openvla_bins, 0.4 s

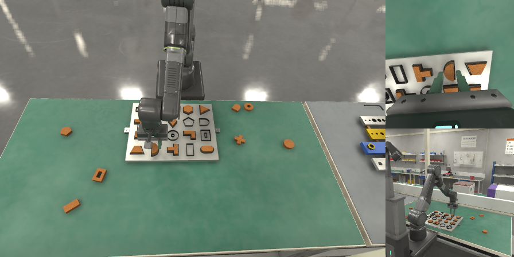R -156 70 925, -7 58 81, -100 0 -9, 31. Base. Camera 853, 7 -59 -80

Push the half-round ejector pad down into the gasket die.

128 128 128 128 128 128 22 128 128 128
